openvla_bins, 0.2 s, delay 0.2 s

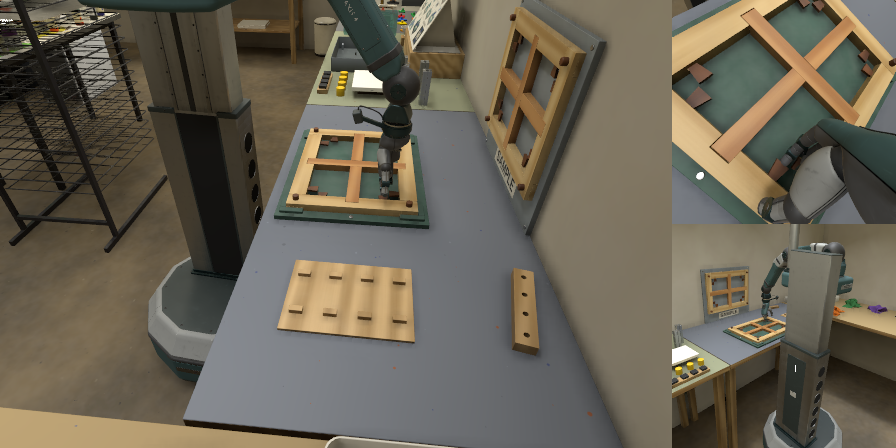R 111 -75 940, -7 100 2, 7 -1 100, 29, tips 15 16 124, 15 78 125, 7 44 75. Base. Camera 1366, 1 -79 -62

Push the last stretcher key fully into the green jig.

129 113 125 128 126 126 56 128 128 128 127 133 129 128 128 128 128 128 128
